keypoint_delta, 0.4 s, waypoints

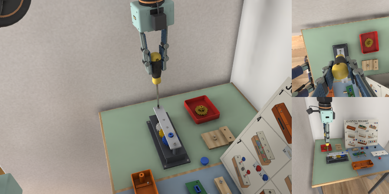R -1 407 630, 1 100 1, 93 -1 37, 31. Base. Camera 652, -5 64 77, 100 7 0

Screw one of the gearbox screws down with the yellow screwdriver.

R501498502502500502494500498 B500500500
